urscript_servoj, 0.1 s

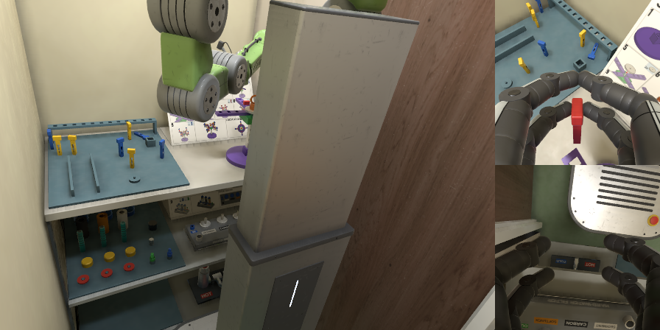R joints -4 -12 -11 85 155 88 58, 215 -187 665, -21 0 -98, -17 99 4, 50, tips 18 -33 147, 18 33 147, -18 33 147, -18 -33 147. L joints -49 4 79 20 75 138 -59, 517 -20 1143, 46 62 -64, 78 -63 -5, 0, tips 19 6 144, 18 -5 144, -18 -11 147, -18 12 147. Torso joints 834. Base. Camera -535 403 1469, 74 -46 -49, -46 -88 13
servoj([-0.0670, -0.2060, -0.1893, 1.4755, 2.7048, 1.5330, 1.0122]) # right
rq_move(154) # right
set_thumb([0.018, -0.033, 0.147]) # right
set_index([0.018, 0.033, 0.147]) # right
set_middle([-0.018, 0.033, 0.147]) # right
set_ring([-0.018, -0.033, 0.147]) # right
servoj([-0.8578, 0.0783, 1.3768, 0.3490, 1.3128, 2.4142, -1.0271]) # left
rq_move(255) # left
set_thumb([0.019, 0.006, 0.144]) # left
set_index([0.018, -0.005, 0.144]) # left
set_middle([-0.018, -0.011, 0.147]) # left
set_ring([-0.018, 0.012, 0.147]) # left
set_torso([0.834])
set_base([0.000, 0.000, 0.0000])

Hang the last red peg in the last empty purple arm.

servoj([-0.0687, -0.2047, -0.1893, 1.4741, 2.7043, 1.5339, 1.0135]) # right
set_ring([-0.018, -0.034, 0.147]) # right
servoj([-1.0014, -0.1609, 1.4334, 0.5329, 1.3295, 2.1474, -0.9919]) # left
rq_move(254) # left
set_thumb([0.019, -0.014, 0.131]) # left
set_index([0.018, 0.022, 0.125]) # left
set_middle([-0.018, 0.024, 0.124]) # left
set_ring([-0.018, -0.024, 0.124]) # left
set_base([0.000, 0.000, 0.0001])
